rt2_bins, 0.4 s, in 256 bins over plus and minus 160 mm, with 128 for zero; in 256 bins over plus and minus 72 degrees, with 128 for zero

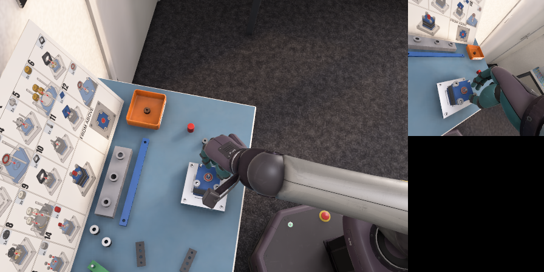R 444 -251 125, -1 1 -100, 34 -94 -1, 17, tips 15 31 125, 23 63 125, 6 63 125, -10 41 65, -22 39 60. Base. Camera 584 14 925, -15 -40 -91, -97 24 6

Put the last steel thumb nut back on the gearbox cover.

0 125 101 128 128 128 166 210 128 128 128 128 128 128 128 128 128 128 128 128 128 128 128 128 128 128
